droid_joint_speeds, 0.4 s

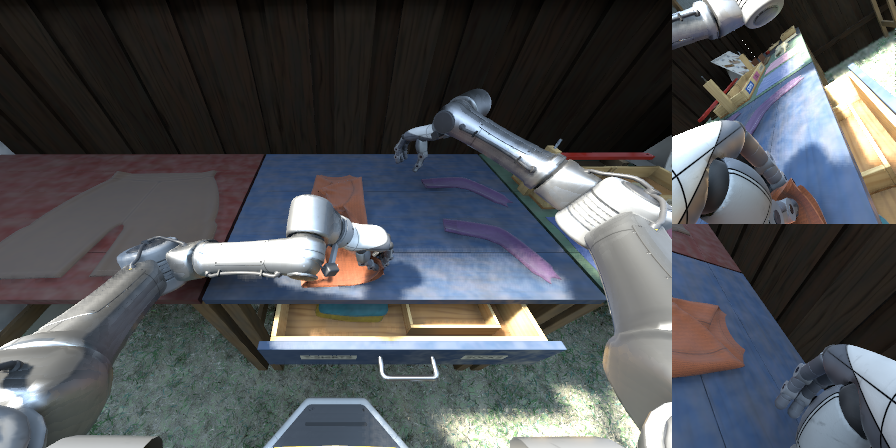R joints 66 51 -49 82 75 -62 6, 804 -237 914, 4 4 -100, 82 57 6, 49, tips 13 18 134, 25 83 135, 6 84 135, -11 84 131. L joints 53 32 -63 133 44 -65 29, 450 -97 839, 5 -17 -98, -27 95 -18, 0, tips 19 -50 131, 20 -64 135, 5 -60 134, -11 -57 131. Torso joints 600. Base. Head 0 45. Camera 137 -1 1301, 70 0 -71, 0 -100 0

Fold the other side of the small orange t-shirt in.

[0.00, 0.00, 0.00, 0.00, 0.00, 0.01, 0.00, 0.52, 0.000, 0.000, 0.000, 0.000, 0.000, 0.000, 0.000, 0.000, 0.000, 0.000, 0.000, 0.000, -0.19, 0.28, 0.07, 0.01, 0.30, 0.72, -0.59, 1.00, 0.000, 0.000, 0.000, 0.000, 0.000, 0.000, 0.000, 0.000, 0.000, 0.000, 0.000, 0.000, 0.004, 0.000, 0.000, 0.000, 0.00, 0.00]
